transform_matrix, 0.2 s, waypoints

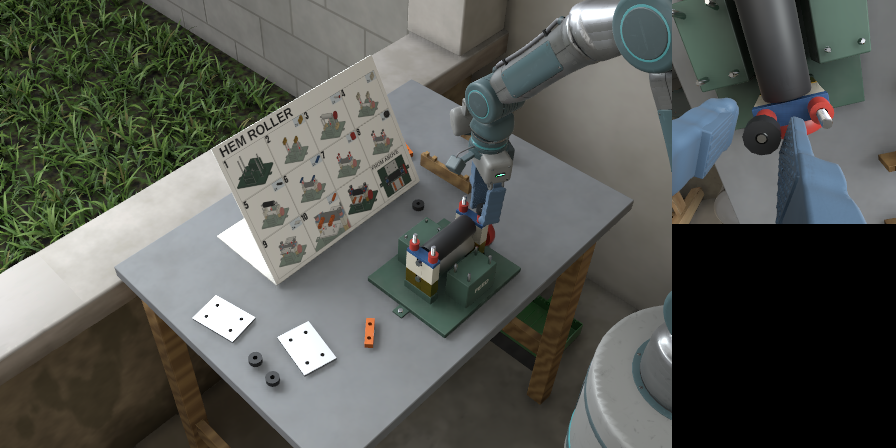R 506 -26 153, 0 0 -100, 91 -42 0, 35. Base. Camera -177 817 1189, 56 -42 -72, -62 -78 -3
matrix: 0.416 0.909 0.001 0.506 0.909 -0.416 -0.001 -0.026 -0.001 0.001 -1.000 0.153; gripper: 0.035
base: 0.000 0.000 0.000

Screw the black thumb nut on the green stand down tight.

matrix: -0.112 0.994 0.006 0.508 0.994 0.112 -0.002 -0.017 -0.003 0.005 -1.000 0.152
